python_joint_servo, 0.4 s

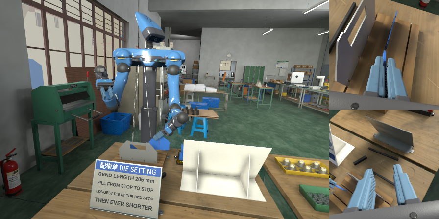R joints 10 35 117 31 -107 162, 644 -202 1302, 67 39 -63, 50 -86 0, 32. L joints 4 28 72 50 -102 93, 593 86 1027, -4 -76 -65, -100 5 0, 7. Torso joints 791. Base. Camera 1745 104 1484, -97 3 -22, 2 100 4
right.servo_j([0.173, 0.617, 2.037, 0.546, -1.859, 2.822])
right.gripper.move(0.032)
left.servo_j([0.076, 0.490, 1.261, 0.877, -1.781, 1.625])
left.gripper.move(0.007)
torso.move(0.791)
base.move(0.000, 0.000, 0.000)

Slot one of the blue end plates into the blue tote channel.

left.servo_j([0.237, 0.403, 1.437, 0.876, -1.742, 1.776])
left.gripper.move(0.000)
